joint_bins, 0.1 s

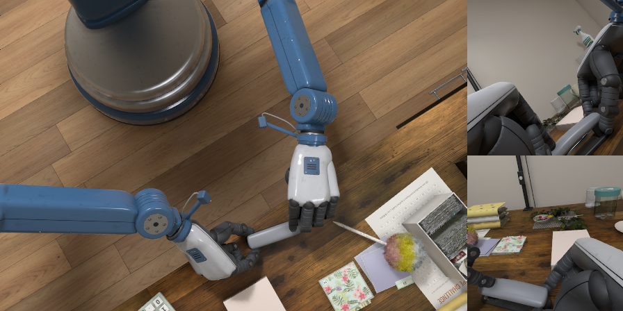R joints 74 35 -105 87 -160 28 -53, 865 -47 26, 16 64 -76, 97 -24 0, 10, tips 22 45 176, 22 88 178, 10 64 89, -15 61 80, -31 59 73. L joints 21 13 -19 86 60 -27 -41, 884 60 57, 57 -41 -71, -58 41 -70, 0, tips 30 -62 114, 25 -67 177, 8 -62 105, -14 -57 94, -31 -55 85. Torso joints 359. Camera 818 -57 1138, -14 8 -99, 53 85 -1

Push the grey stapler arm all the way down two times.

128 128 128 128 128 128 128 0 128 128 128 128 128 128 128 128 128 128 128 128 128 128 128 129 128 129 131 124 125 132 0 128 128 128 128 128 128 128 128 128 128 128 128 128 128 128 128
